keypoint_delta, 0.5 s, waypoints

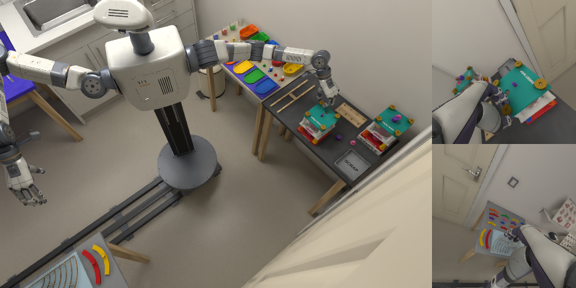R -673 872 312, 0 100 0, 30 0 -95, 96, tips 15 -12 123, 21 106 124, 4 106 125, -13 107 122, -28 104 102. L 469 1110 808, 0 100 1, -55 -1 84, 17, tips 16 -30 124, 24 -64 126, 6 -61 125, -10 -41 58, -21 -40 52. Base. Camera 1276, -5 88 47, 100 6 0

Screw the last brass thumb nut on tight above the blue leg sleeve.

R500500500 L500500499524501489476500507t501489497i498506499m500505498r499497498l500499499 B500500500
